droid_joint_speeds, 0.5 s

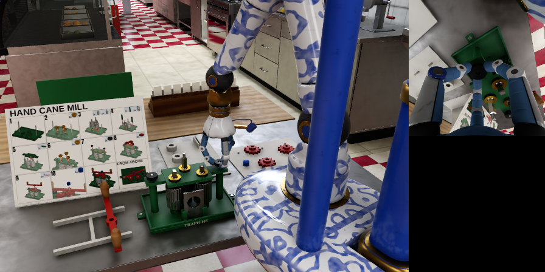R joints 0 14 16 138 -7 29 -83, 344 77 140, -2 0 -100, -24 97 1, 23, tips 0 -19 145, 19 11 146, -16 10 145. Torso joints 581. Base. Camera -417 630 689, 75 -49 -44, -55 -83 -1

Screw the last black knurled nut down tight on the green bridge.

[-0.39, -0.04, -0.43, 0.05, 0.25, -0.06, 1.97, 0.94, 0.000, 0.000, 0.000, 0.000, 0.000, 0.000, 0.000, 0.000, 0.000, 0.000, 0.000, 0.000, 0.000]
